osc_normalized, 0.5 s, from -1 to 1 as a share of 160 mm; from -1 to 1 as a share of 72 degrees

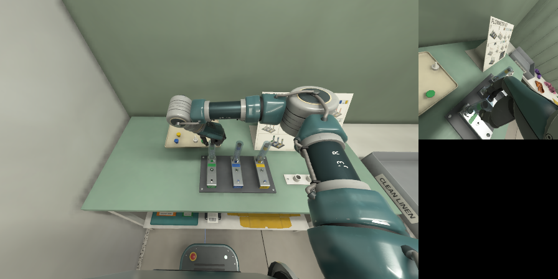R 494 -6 1025, 0 1 -100, 29 -96 -1, 24, tips 17 26 124, 24 64 126, 7 66 125, -10 43 56, -22 42 51. Base. Camera 134 -1 1478, 64 1 -77, 2 -100 0

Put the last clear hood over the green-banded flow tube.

[0.003, -0.002, 0.004, 0.000, -0.001, -0.780, 0.81, -0.009, 0.004, -0.005, 0.000, 0.000, 0.000, 0.000, 0.000, 0.000, 0.000, 0.000, 0.000, 0.000, 0.000, 0.000, 0.000, 0.000, 0.000]
